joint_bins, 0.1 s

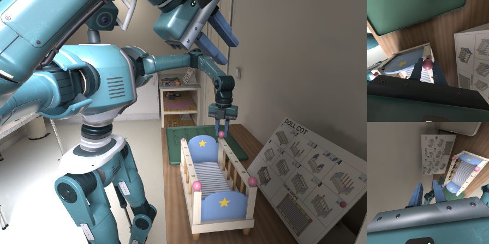R joints 90 67 -48 101 -71 80 84, 480 -264 1342, 53 59 -61, -43 -43 -79, 26. L joints 98 38 -109 101 -87 75 -37, 461 162 1000, 0 0 -100, 99 -15 0, 25. Torso joints 479. Base. Camera 504 -654 1352, -23 91 -35, 97 25 0

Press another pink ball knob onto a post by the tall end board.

128 128 128 128 128 128 128 61 127 128 128 128 127 127 129 0 128 128 128 128
